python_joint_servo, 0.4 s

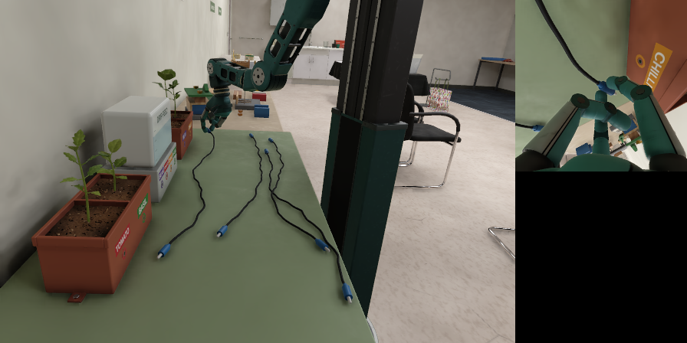R joints 68 24 73 -2 -109 -6, 260 -443 58, 20 -42 -89, 41 -78 46, 22, tips 0 30 107, 15 9 156, -9 5 153. Torso joints 812. Base. Camera 569 896 434, -33 -87 -37, -94 34 5
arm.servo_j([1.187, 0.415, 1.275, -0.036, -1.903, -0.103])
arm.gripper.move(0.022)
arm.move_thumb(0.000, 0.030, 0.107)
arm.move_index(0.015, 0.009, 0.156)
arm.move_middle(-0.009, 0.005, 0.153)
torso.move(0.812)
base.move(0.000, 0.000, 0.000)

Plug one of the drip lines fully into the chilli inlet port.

arm.servo_j([1.202, 0.447, 1.246, -0.177, -1.894, -0.615])
arm.gripper.move(0.007)
arm.move_thumb(0.000, 0.029, 0.106)
arm.move_index(0.007, 0.004, 0.153)
arm.move_middle(-0.001, 0.001, 0.148)
